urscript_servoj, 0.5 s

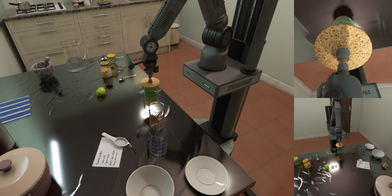R joints -11 23 -15 123 10 35 -11, 449 -14 132, 0 0 -100, 0 -100 0, 40. Torso joints 466. Base. Camera 809 721 632, -34 -73 -59, -90 44 -4
servoj([-0.1959, 0.4078, -0.2605, 2.1432, 0.1797, 0.6096, -0.1928])
rq_move(0)
set_torso([0.466])
set_base([0.000, 0.000, 0.0000])

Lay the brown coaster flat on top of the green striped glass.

servoj([-0.1772, 0.3779, -0.2768, 2.0882, 0.1590, 0.6940, -0.2045])
